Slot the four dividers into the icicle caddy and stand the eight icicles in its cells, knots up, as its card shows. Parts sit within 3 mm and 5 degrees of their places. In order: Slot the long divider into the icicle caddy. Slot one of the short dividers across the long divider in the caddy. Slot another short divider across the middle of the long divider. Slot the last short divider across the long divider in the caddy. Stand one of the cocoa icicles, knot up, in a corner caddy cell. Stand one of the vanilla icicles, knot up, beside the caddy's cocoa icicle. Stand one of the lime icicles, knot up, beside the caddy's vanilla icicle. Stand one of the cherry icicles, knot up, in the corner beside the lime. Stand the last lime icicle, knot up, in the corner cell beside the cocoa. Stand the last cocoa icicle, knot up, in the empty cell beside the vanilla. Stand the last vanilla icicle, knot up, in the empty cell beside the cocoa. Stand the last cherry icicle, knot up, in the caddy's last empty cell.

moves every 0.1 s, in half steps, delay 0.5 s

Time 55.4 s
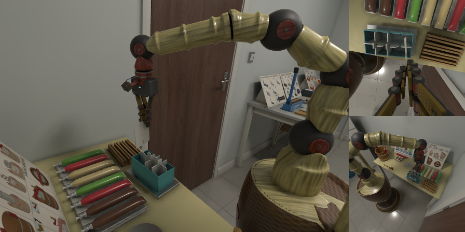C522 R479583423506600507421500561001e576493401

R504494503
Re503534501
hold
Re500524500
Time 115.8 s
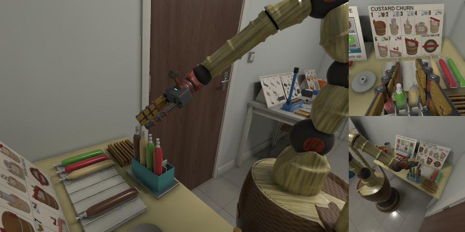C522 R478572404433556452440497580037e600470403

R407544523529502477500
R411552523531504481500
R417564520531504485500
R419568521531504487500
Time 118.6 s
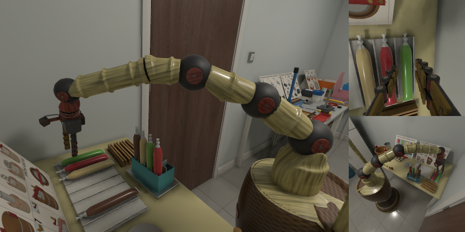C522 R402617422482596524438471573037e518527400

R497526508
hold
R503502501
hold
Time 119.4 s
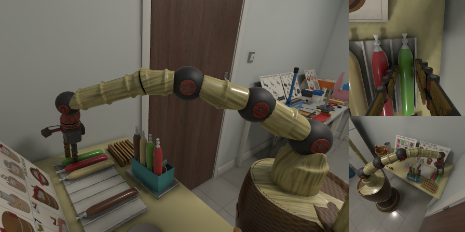C522 R400629425482596523438471573037e514536402

hold
hold
hold
hold
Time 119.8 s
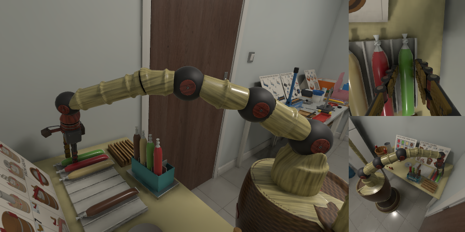C522 R400629425482596523438471573037e514536402

hold
hold
hold
hold
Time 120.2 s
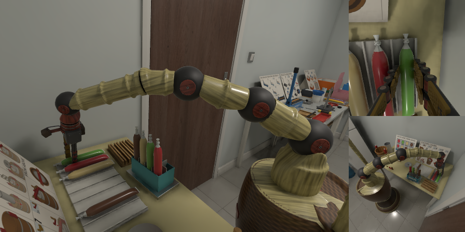C522 R400629425482596523438471573029e514536402

R504494500
hold
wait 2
R505466502
R506438499501498502500
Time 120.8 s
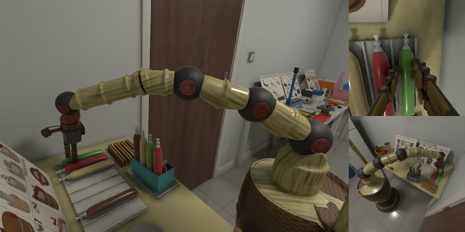C522 R400629425482596523438471573029e514536402

R514408491494496505500
R525402483485496505500
R533396477475496508500
R539396470467494509500
R542396467463494511500
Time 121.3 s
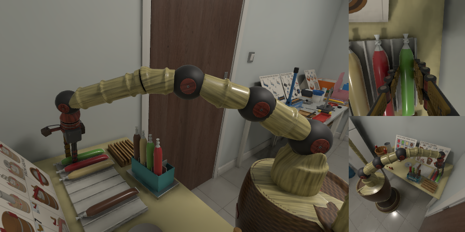C522 R400626425482596523438471573029e515535402

R542394464462492509500
R545396465462492509500
R549398468463492511500
R554400474462492514500
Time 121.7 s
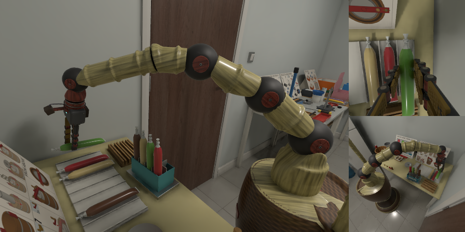C522 R405607421476597511437476574029e523519403

R558400478463492516500
R566406486465492519500
R571410490468494520500
R576416496468494522500
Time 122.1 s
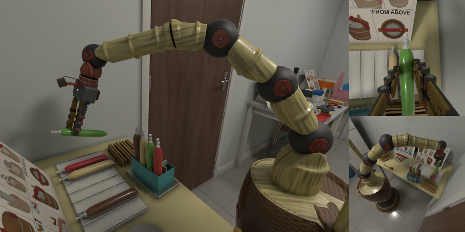C522 R413587413469594486435490575029e535502407

R580420501469494524500
R581424503470492526500
R582424505470492526500
R581428507470492526500
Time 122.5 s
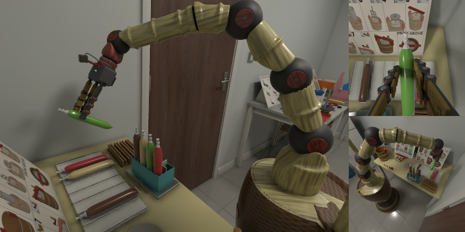C522 R425568409458583462432499573029e551488410

R584434513470494526500
R586450523470492526500
R589466532470492526500
R591490545470490526500
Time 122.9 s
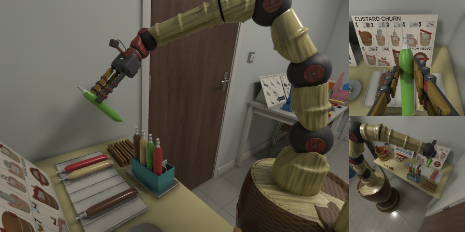C522 R440552408447565445429502571029e570477412

R591508556472490525500
R587524560473490526500
R580538555476492523500
R556560537482494518500
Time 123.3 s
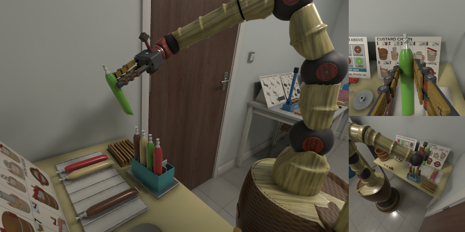C522 R457541411440542432426502567029e584472412

R532580520487496511500
R512592506
R504594500497498504500
R504588498497500504500
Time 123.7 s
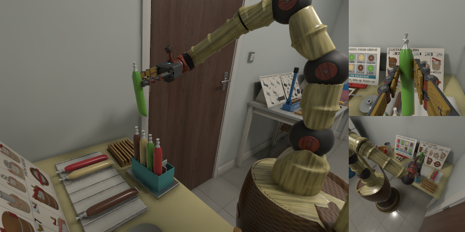C522 R475543422438517423422501563029e587474419

R506584499
R504570498498500501500
R504552498
R501526497
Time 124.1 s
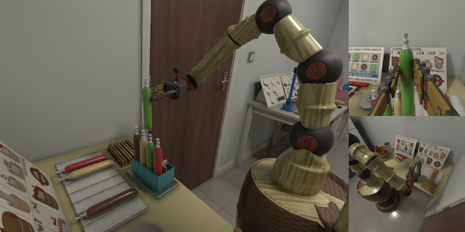C522 R480560426439507421421500561029e581481429

hold
hold
hold
hold
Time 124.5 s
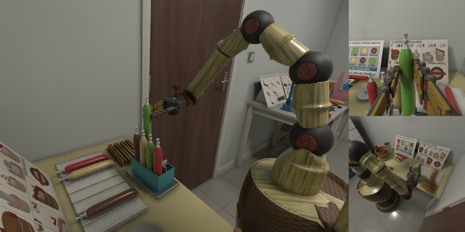C522 R481576426439505421421500561029e573490437

hold
hold
R500498496
hold
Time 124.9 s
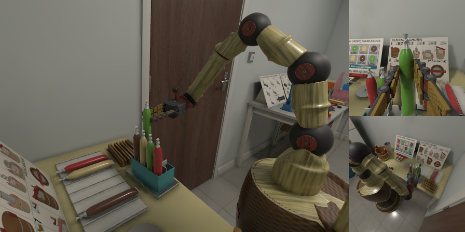C522 R481578426439505421421500561029e571492438

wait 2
R504504498499502503500
R504512498
R502520499498502501500
R502522499500502500500
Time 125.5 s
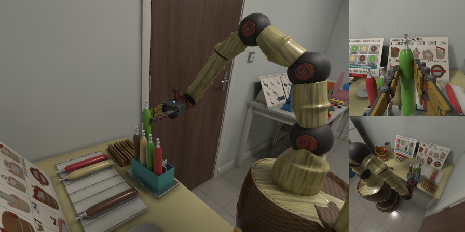C522 R480579426439505421421500561029e571492438

R503524496500508500500
R505526496500518500500
R505532493501528502500
R505538493503534501500
R505542493502538499500
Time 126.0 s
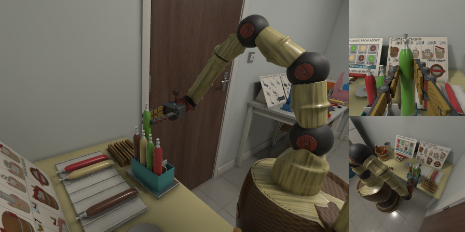C522 R481581426438504421421500562029e570494439

R505542493500538500500
R505540493500532500500
R505536496502524499500
R504528498502514499500
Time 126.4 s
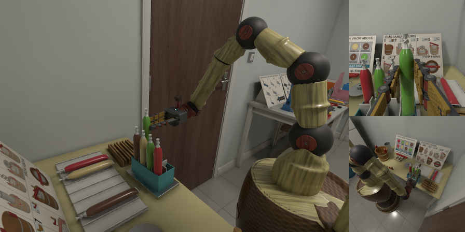C522 R481587426430504429429499570029e570495439

R502522499
R502514499
R502508499
Re485506510
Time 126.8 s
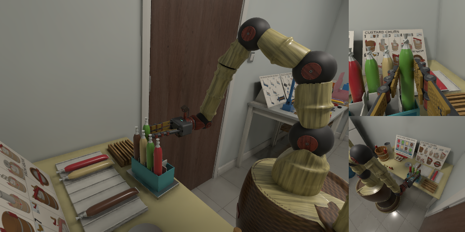C522 R482596425414504449449499586029e570496436

hold
hold
hold
R501500497500500500510
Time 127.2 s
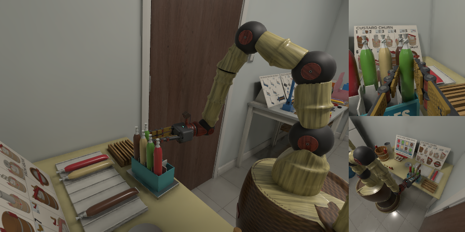C522 R482602425411505454454498589029e568499436

R501500497500500500505
hold
hold
hold
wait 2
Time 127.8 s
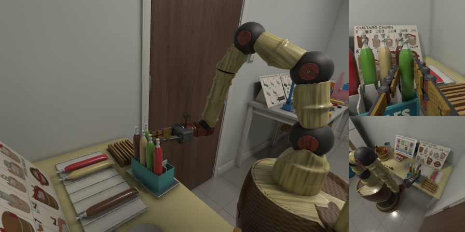C522 R482602425411504454454498589029e567499437

hold
hold
R517480507502498499503
R529458515505496496500
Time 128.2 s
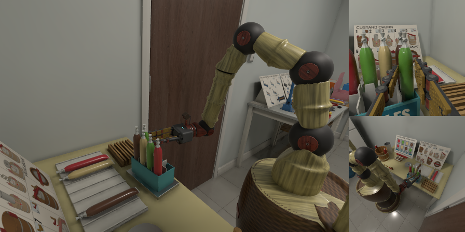C522 R482603425411504454454498589034e567500437

R525422515510494488500
R512396506514490482500
R500382500518488478500
R496388495520488477500
R486412480521488474500
R476442460521488470500
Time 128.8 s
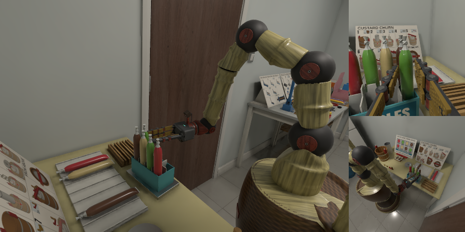C522 R485599426412506453453498588034e571496437

R469472444522490467500
R465490437522492467500
R463498433523492469500
R463498433523492469500
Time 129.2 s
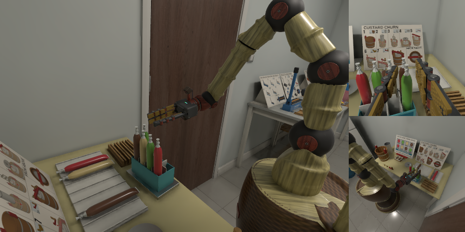C522 R486579427417523449446495584037e588477422

R464498435521492470500
R465500437521492470500
R465506437522494472500
R467516436524496473500
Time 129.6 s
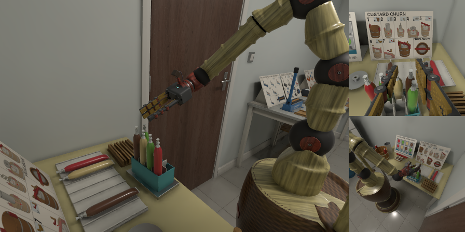C522 R479572417429548448439496579037e595470410

R469530435527498474500
R470542434528502475500
R471558436530504479500
R474566437532506483500
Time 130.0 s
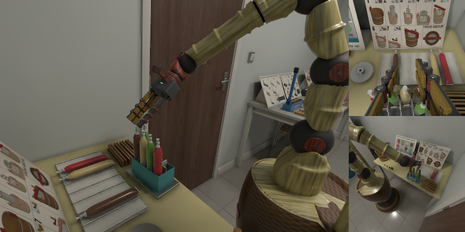C522 R472572403445570454434498575037e593468404

R478574440533506486500
R479576443532508489500
R480580445532508489500
R477582444534510488500
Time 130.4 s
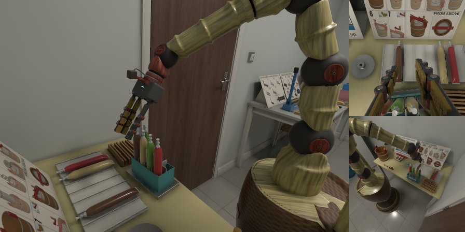C522 R465579390461586468432497574037e583469399

R477582444535508490500
R480576445533508491500
R486560458525506492500
R491540471518506496500
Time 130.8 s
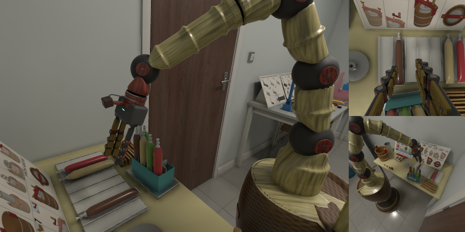C522 R459594378471595490435488575037e570474391

R497518488
R501504497503500501500
R504496503500500500500
hold
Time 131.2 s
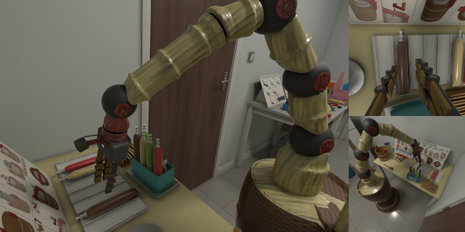C522 R454611366479597515437475574037e554486377

hold
R501514506
R497530512
R494546516
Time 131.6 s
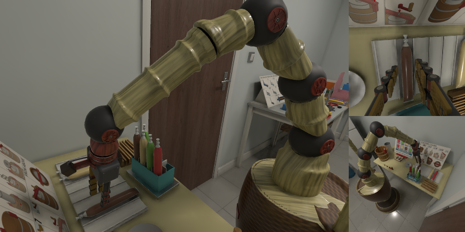C522 R453617362482596523438470573037e549491372

R492544515e473538500
R495538513
R498528510
R500510504
